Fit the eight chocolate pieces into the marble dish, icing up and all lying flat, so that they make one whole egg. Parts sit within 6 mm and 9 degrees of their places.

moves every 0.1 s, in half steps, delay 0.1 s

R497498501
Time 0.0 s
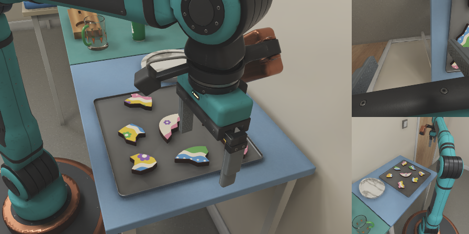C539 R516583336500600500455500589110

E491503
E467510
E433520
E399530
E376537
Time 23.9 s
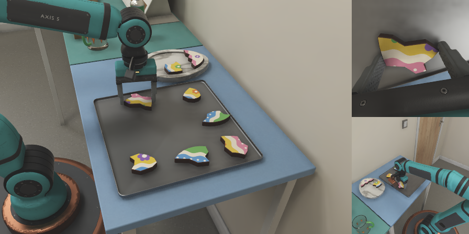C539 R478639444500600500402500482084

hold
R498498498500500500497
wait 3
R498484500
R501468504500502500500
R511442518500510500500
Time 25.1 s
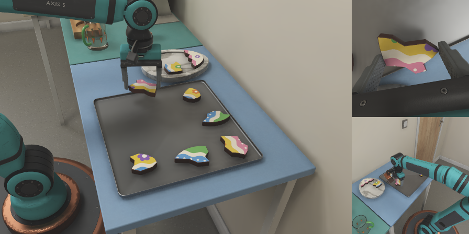C539 R483629451500600500400500496083

R595490641500580500500
R597498646502582500500
R596504646502582500500
R594514643502580499500
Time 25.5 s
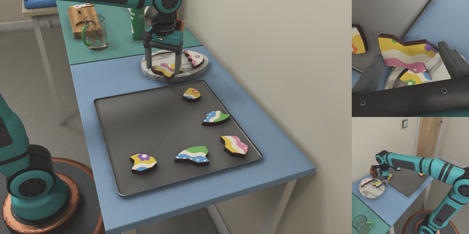C539 R500627476499600499410500543083

R589520635501576497500
R570520610501560497500
R549516576502544499500
R525508542
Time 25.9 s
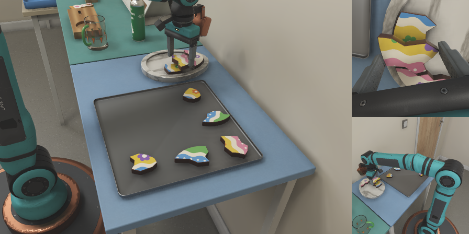C539 R512631494500600499430500572083

hold
hold
hold
R500498500
hold
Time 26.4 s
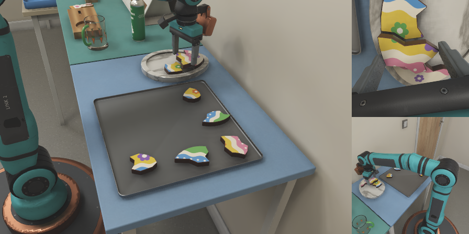C539 R513631497500600500434500575083

hold
R498502499
R500506500
R500508500
R500510500
R498510499
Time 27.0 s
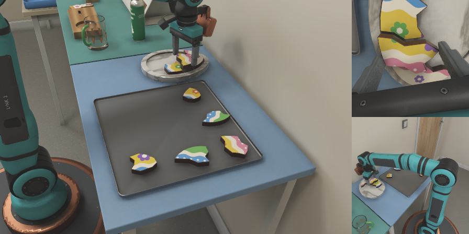C539 R514632497500600500434500575083

R498510499
R498510499
R498510499
R498510499
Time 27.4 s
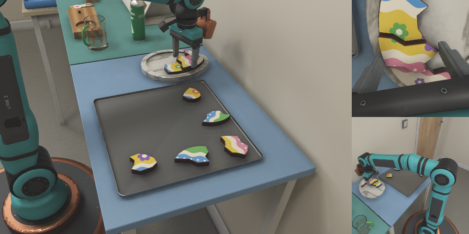C539 R514634497500600500434500575083

R498508499
R498506499
R498504499500502500506
R498502499
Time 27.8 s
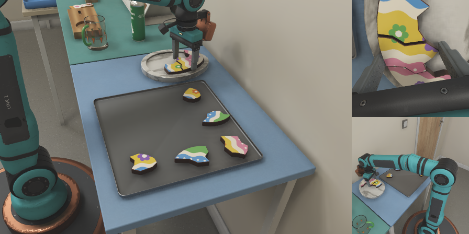C539 R514636497500600500434500575083

hold
hold
hold
R498494499
R498492499
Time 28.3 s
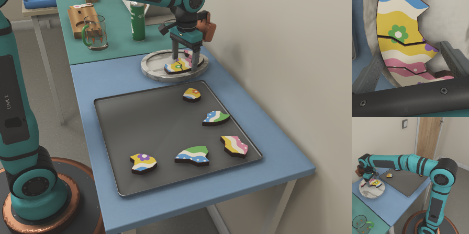C539 R514636497500600500435500576089

R498488499
R498488499
R498486499
R498486499
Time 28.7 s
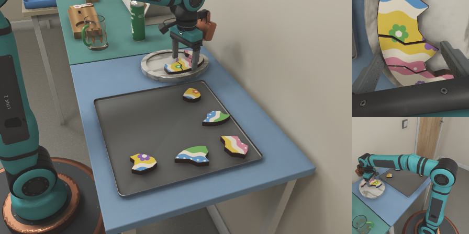C539 R514635497500600500435500576089

hold
hold
hold
hold
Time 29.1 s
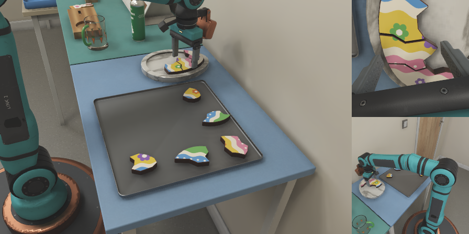C539 R514634497500600500435500576089

R500490497
R499480489500496500478
R504468456500486500500
R510462416500476500500
R516470369500464497500
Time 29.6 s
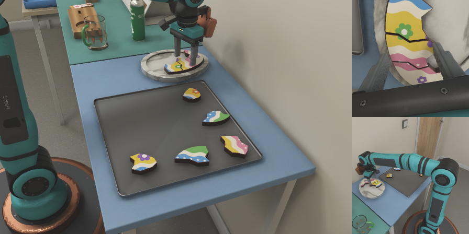C539 R514630492500600500430500572067

R518486337499454499500
R520506322499450499500
R519518326500450500500
R514522357500460500500
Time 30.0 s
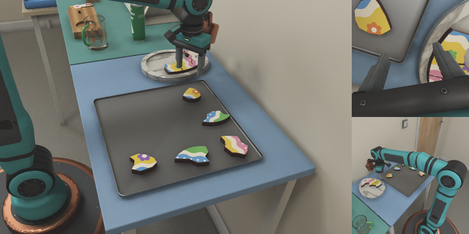C539 R517629470500600500417500555067

R510518398500470500500
R505510443
R502504472497492499500
hold
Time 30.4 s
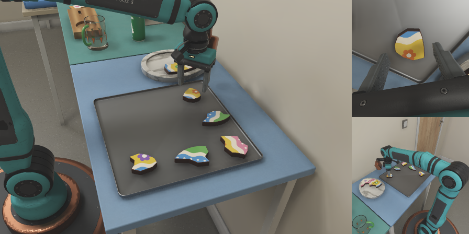C539 R519632454500600501409499541067

hold
hold
hold
R498510501
R498522501
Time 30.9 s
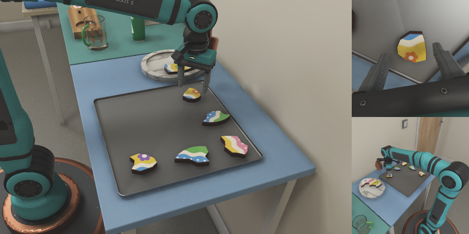C539 R519632453500600500409500541067

R498532501
R498532501
R498526501
R498518501
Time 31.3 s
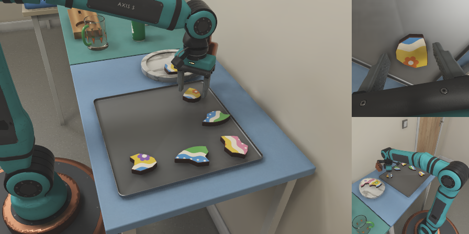C539 R519638453500600500409500541067

R497510499
hold
hold
R498498501500500500481
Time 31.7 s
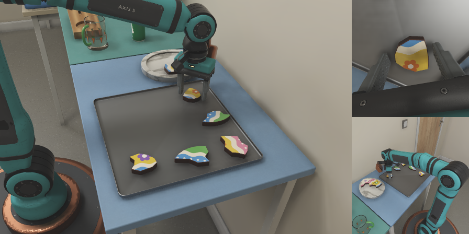C539 R519639453500600500409500541067

R498498501
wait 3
R499498498500500500496
hold
hold
